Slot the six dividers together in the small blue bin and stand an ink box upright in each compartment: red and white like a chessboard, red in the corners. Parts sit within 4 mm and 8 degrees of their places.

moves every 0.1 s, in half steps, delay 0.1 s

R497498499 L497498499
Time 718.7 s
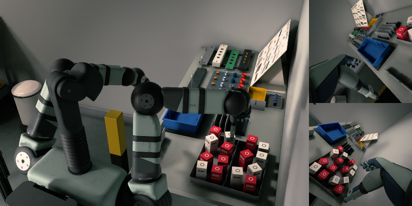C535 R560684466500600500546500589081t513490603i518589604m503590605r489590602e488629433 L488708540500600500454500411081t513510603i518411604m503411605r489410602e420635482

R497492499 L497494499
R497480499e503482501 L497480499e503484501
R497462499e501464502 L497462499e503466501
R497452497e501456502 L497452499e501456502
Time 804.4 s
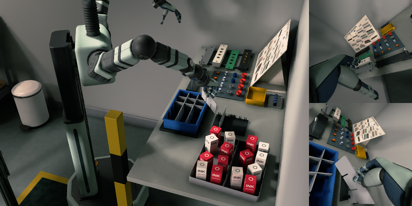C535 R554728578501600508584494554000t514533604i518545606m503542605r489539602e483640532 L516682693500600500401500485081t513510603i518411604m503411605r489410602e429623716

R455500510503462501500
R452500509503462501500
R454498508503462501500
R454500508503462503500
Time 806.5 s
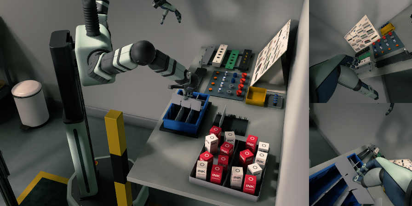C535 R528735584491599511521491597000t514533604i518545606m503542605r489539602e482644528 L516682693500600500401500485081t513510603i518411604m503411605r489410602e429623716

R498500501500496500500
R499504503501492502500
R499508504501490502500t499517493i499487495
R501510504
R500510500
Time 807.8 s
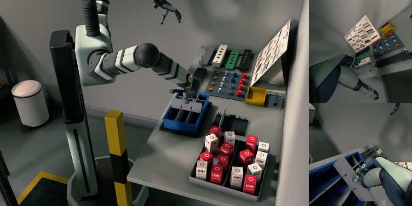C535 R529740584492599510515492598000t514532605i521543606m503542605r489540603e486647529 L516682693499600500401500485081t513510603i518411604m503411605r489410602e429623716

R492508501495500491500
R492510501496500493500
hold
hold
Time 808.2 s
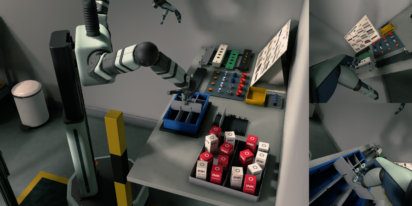C535 R528742584499600507515494599000t514531605i522541605m504542605r490540602e485646530 L516682693500600500401500485081t513510603i518411604m503411605r489410602e429623716

R498498501
hold
R496486501
R496468501t500520492i494489494m500499499r501496498
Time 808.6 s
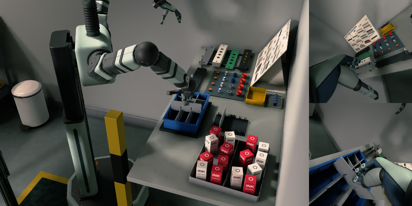C535 R528742584499600506515494599000t514531605i522541605m504542605r490540602e485646530 L516682693500600500401500485081t513510603i518411604m503411605r489410602e429623716

R498462501498502501500
R499472503496508506500
R499484503494514508500
R501492502492516509500
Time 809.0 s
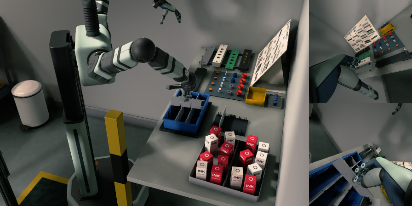C535 R528736584497600505519496598000t514531605i522541604m504542605r490540603e482642530 L516682693500600500401500485081t513510603i518411604m503411605r489410602e429623716

R503494503492514509500
R503494503494512508500
R499494503496510506500
Rt501521492i494490496m500499500r501494497
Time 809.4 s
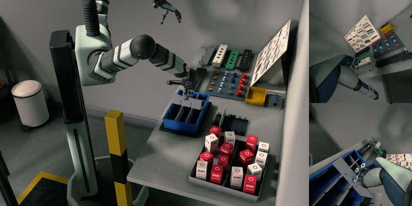C535 R529735585491600501529502596000t514531605i522541604m504542605r490540603e482640532 L516682693499600500401500485081t513510603i518411604m503411605r489410602e429623716

hold
hold
Ri499489495m500498499
R497500499503494503500
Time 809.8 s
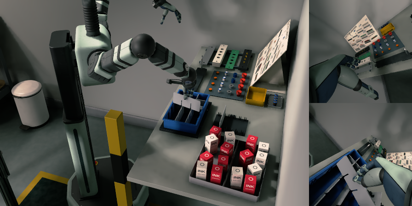C535 R529735585490600500530503595000t514533605i516545606m504542605r490537601e482639533 L516682693500600500401500485081t513510603i518411604m503411605r489410602e429623716

R497506497506482506500
R497510497507478508500
R499510498i498487494r500498499
R498510501
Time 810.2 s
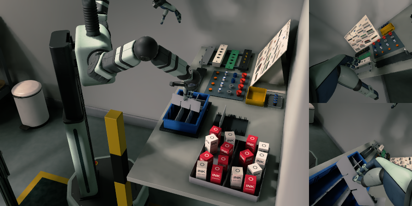C535 R529736584486599502519500598000t514533605i518545606m504542605r490538601e485642533 L516682693500600500401500485081t513510603i518411604m503411605r489410602e429623716

R498510501
R498510501i502489496m500498499r501497499
R498508501
R500508500499500498500
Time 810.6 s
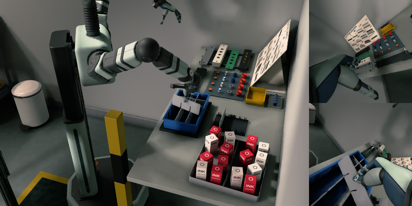C535 R529739584486599502519500598000t514534604i515546606m503542605r490537601e486644533 L516682693500600500401500485081t513510603i518411604m503411605r489410602e429623716

R500508500498498494500t499517493i501486494r500498499
R498508501498500492500
R494506500495500491500
R492508501494500489500
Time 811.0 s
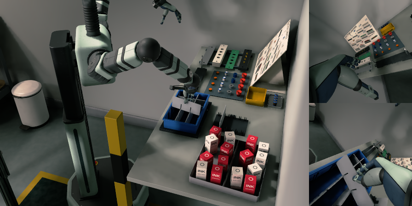C535 R529741584490599501519501598000t515534605i518545606m503542605r489537602e487644534 L516682693499600500401500485081t513510603i518411604m503411605r489410602e429623716

R492508502497500490500
R494506502498500492500
hold
Rt497518492i498486494r502497498
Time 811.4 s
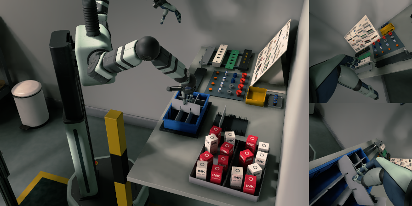C535 R528742585496600498519503598000t515534605i518545606m503542605r489537602e486643535 L516682693500600500401500485081t513510603i518411604m503411605r489410602e429623716

hold
hold
R498486501t497517492i501487494r500499499
R498470501r499500500
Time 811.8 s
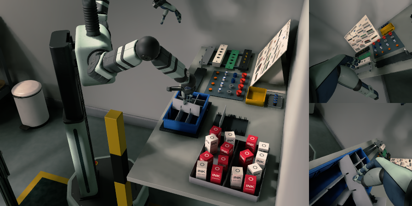C535 R528742585496600498519503598000t514534604i515545606m503542605r491537601e486643535 L516682693500600500401500485081t513510603i518411604m503411605r489410602e429623716

R497466499503498501500
R499474498506494504500
R501484497508490506500i497488495r502495497
R501488497511488507500
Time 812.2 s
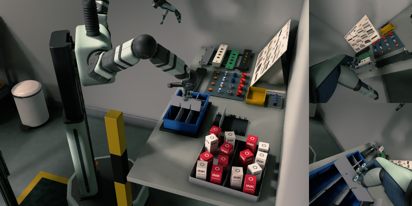C535 R529736585494600501516500599000t514533605i520544605m503542605r489540602e484641534 L516682693500600500401500485081t513510603i518411604m503411605r489410602e429623716

R501490497511488507500
R501492497509490508500r500498499
R499494498506494504500
hold
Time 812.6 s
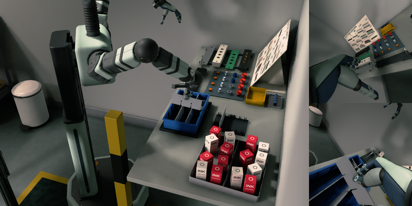C535 R529735584488599507508494599000t514533604i517545606m503542605r490538601e485643532 L516682693500600500401500485081t513510603i518411604m503411605r489410602e429623716

hold
hold
R497502499500502500500
R496506499502506499500
R495508497501508497500
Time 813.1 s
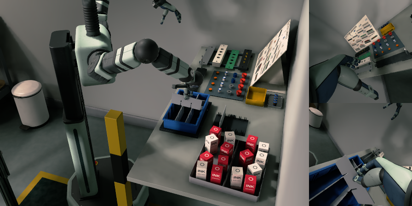C535 R529735584488599508508493599000t514533604i517545606m503542605r490539602e485644532 L516682693500600500401500485081t513510603i518411604m503411605r489410602e429623716

R497510499
R498510501
R498510501
R498510501500502500500
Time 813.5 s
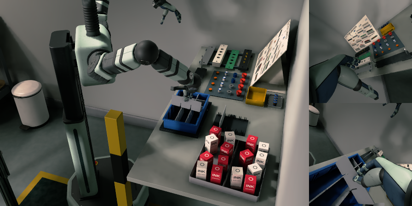C535 R529737584490599508512493599000t514533604i517545606m503542605r490539602e485645531 L516682693500600500401500485081t513510603i518411604m503411605r489410602e429623716

R498510501
R497510499499500498500
R499506498499500496500
R500506500498500494500
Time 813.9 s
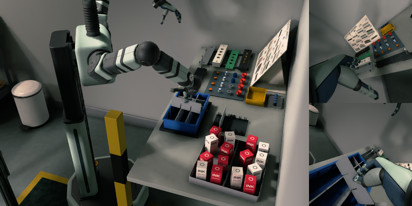C535 R529739584490599508512493599000t514533604i517545606m503542605r490539602e486646531 L516682693500600500401500485081t513510603i518411604m503411605r489410602e429623716

R496506501497500490500t497518492
R494508502496500489500
R494508502496500489500
R494508500496500493500e501502497
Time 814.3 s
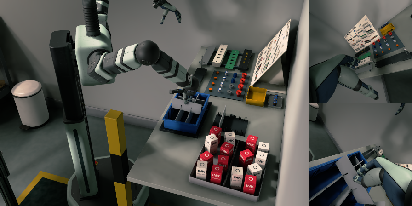C535 R529741584495600507512494599000t514533604i517545606m503542605r490539602e486646531 L516682693500600500401500485081t513510603i518411604m503411605r489410602e429623716

R496504499
R498502501499500498500
R498500501
hold
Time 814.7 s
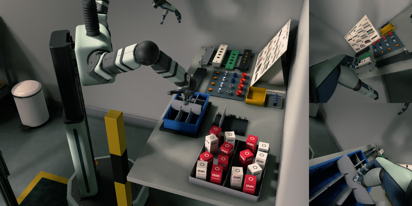C535 R528743584499600504512496599000t514534604i517545606m503542605r490539602e486646531 L516682693500600500401500485081t513510603i518411604m503411605r489410602e429622716

R498502501
R496520501499500496500
R494538502498500494500
R496546501
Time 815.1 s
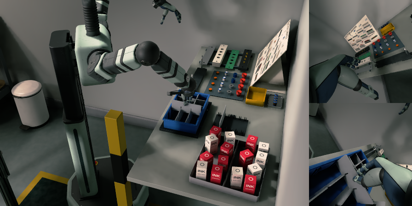C535 R528744584501600504512496599000t514534604i517545606m503543605r490539602e487646531 L516682693500600500401500485081t513510603i518411604m503411605r489410602e429622716

R498544501501500497500
R498532501
R498518501t496517493i499487494
R498506501
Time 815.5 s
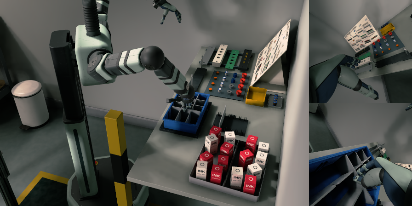C535 R528754584502600504512496599000t514533604i517545606m503542605r490539602e490652532 L516682693499600500401500485081t513510603i518411604m503411605r489410602e429622716

hold
hold
hold
Rt498512496i502491497r500499499
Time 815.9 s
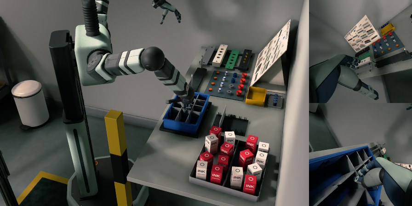C535 R528754584503600504512496599000t512533604i514544605m503542605r490539602e491652532 L515682693500600500401500485081t513510603i518411604m503411605r489410602e429622716

Rt499503499i501498500m500499500r500499500
Rt500499500i500501500m500501500r500501500
hold
Rt500499500i499501500m500502500r500502500
Ri499501500
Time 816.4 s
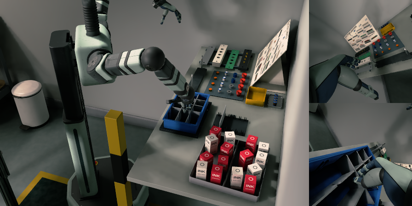C535 R528755584503600504512496599001t512531605i514546605m503543605r490540602e491652532 L516682693499600500401500485081t513510603i518411604m503411605r489410602e429622716

Rt499497500i499504500m500504500r500504500
Rt499495499i500504499m500507499r500508500
Rt500496500i502504500m500506500r500509500
Rt500499500
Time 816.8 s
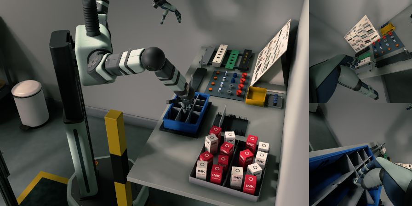C535 R528755584503600504512496599008t512528605i514549605m503548605r490545602e491652532 L516682693500600500401500485081t513510603i518411604m503411605r489410602e429622716

Rt501501500i503501500r500504500
hold
Ri502500500
hold
R498492501
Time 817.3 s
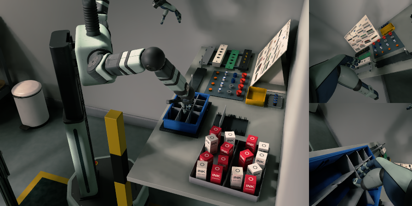C535 R528755584503600504512496599010t513528604i517550605m503551605r490551602e491652532 L516682693500600500401500485081t513510603i518411604m503411605r489410602e429622716

R496472499
R496452499
R496438501
R500438500500504500500
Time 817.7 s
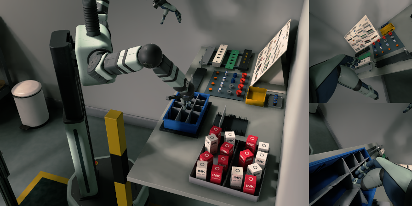C535 R528748584503600504512495599010t513528604i518550605m503551605r489551602e488649531 L516682693500600500401500485081t513510603i518411604m503411605r489410602e429622716

R508444498500510500500
R517458494500520500500
R527478493500530500500
R532492494502536499500
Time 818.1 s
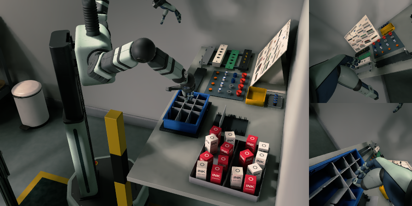C535 R531737584503600504522495597010t513528604i518550605m503551605r490551602e482642530 L516682693500600500401500485081t513510603i518411604m503411605r489410602e429622716

R534498493502536499500
R535500493500536500500
R535498493500538500500
R534498493501538497500
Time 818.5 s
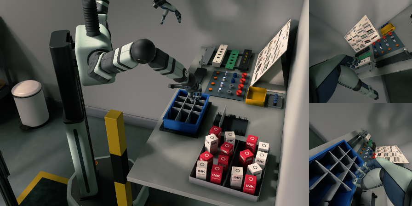C535 R539737582504600504548495587010t513528604i518550605m503551605r490551602e482643529 L516682693500600500401500485081t513510603i518411604m503411605r489410602e429622716

R532498494501538497500
R532500494500538500500e509506508
R534500493500536500500
R535498493502536499500
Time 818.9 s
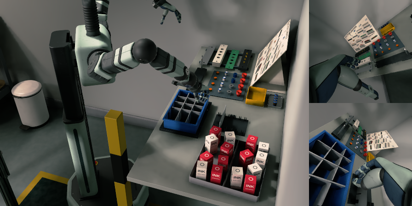C535 R546737580505600503571494570010t513528604i518550605m503551605r490551602e483643530 L516682693500600500401500485081t513510603i518411604m503411605r489410602e429623716

R535496493502538499500
R534500493500538500500
R534498493499538498500
R534498493499538498500
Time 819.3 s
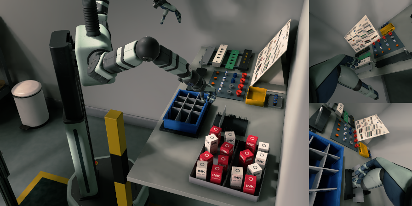C535 R553737579506600503586494551010t513528604i518550605m503551605r490551602e486643534 L516682693500600500401500485081t513510603i518411604m503411605r489410602e429623716

R534498493502538499500
R534498493502538499500
R534500493500538500500
R534500493499536498500
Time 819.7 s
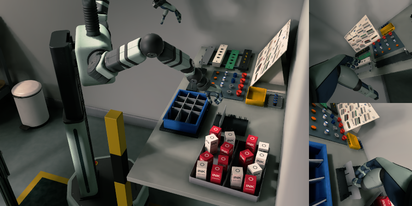C535 R562737577507600501598493521010t513528604i518550605m503551605r490551602e490643541 L516682693500600500401500485081t513510603i518411604m503411605r489410602e429623716

R534498493501536497500
R534500493502536499500
R532506494500536500500
R528514495500532500500
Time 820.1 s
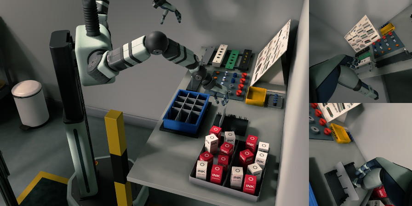C535 R569737575507600500600493497010t513528604i518550605m503551605r490551602e494645549 L516682693500600500401500485081t513510603i518411604m503411605r489410602e428623716

R518528496500520500500
R508534498500510500500
R499522496
hold
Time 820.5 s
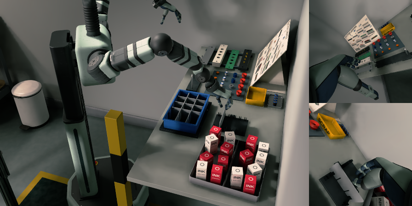C535 R574743575507600499598493480010t513528604i518550605m503551605r490551602e499650555 L516682693500600500401500485081t513510603i518411604m503411605r489410602e428623716

hold
hold
R498512501
R500526500
